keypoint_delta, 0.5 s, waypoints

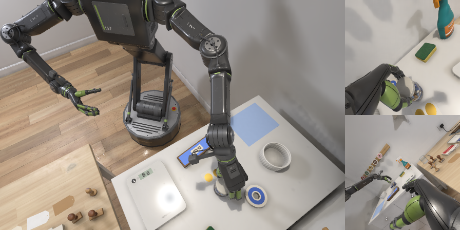R -374 655 495, 99 7 7, 7 3 -100, 93, tips 15 -7 124, 21 101 125, 4 101 125, -12 102 122, -27 98 106. L 152 697 133, 2 100 0, -43 1 90, 54, tips 16 -12 124, 24 -80 126, 7 -81 125, -10 -43 56, -22 -41 51. Camera 799, -4 85 52, 100 5 0

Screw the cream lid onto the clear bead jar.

R500500500500500495500500504t500500500i501500500m500501500r500500500l499504498 L500510500506500485493501513t502457488i498521496m500520495r500501500l500500500
